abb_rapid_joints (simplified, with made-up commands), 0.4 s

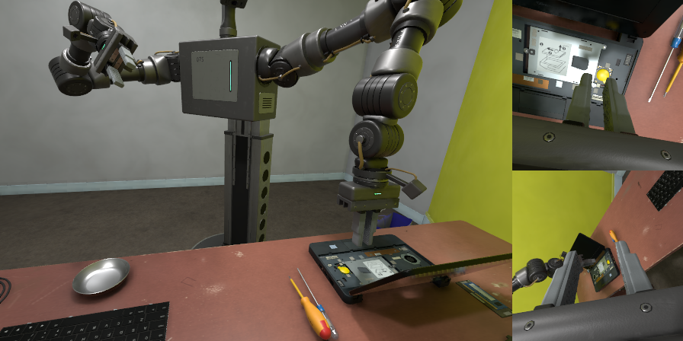R joints 77 20 -49 121 -70 -19 -11, 499 53 416, 33 82 -46, 30 -56 -77, 40. L joints -38 116 -12 111 -32 -3 -15, 350 591 108, 8 7 -99, 71 -70 0, 14. Torso joints 688. Camera 835 607 389, -82 -48 -32, -52 85 5
T_ROB_R: MoveAbsJ [76.7,20.2,-49.0,120.8,-69.8,-19.0,-10.9], v10, fine, tool0;
T_ROB_R: g_MoveTo 40.5;
T_ROB_L: MoveAbsJ [-38.4,116.5,-11.7,111.3,-32.4,-3.0,-14.7], v10, fine, tool0;
T_ROB_L: g_MoveTo 13.9;
Set_torso [688.0];

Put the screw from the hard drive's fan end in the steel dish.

T_ROB_R: MoveAbsJ [76.8,20.2,-49.1,120.7,-69.9,-19.0,-10.8], v10, fine, tool0;
T_ROB_L: MoveAbsJ [-26.2,111.0,-31.7,104.2,-27.8,4.5,-28.0], v300, fine, tool0;
